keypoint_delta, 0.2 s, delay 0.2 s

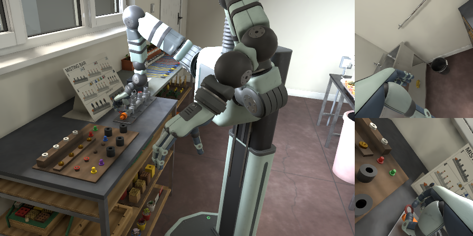R -250 586 1271, 1 100 1, -97 1 22, 8, tips 14 24 91, 15 51 92, 5 38 54, -8 35 49. L 19 317 491, 0 100 0, 91 0 42, 81, tips 13 10 103, 18 -89 104, 3 -89 105, -11 -90 102. Base. Camera 662, 2 43 90, 100 -5 0

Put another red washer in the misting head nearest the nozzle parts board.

R509449560493499501508499499t500504498i501496498m500500500r500500500 L500500500500500501500499501 B500500500
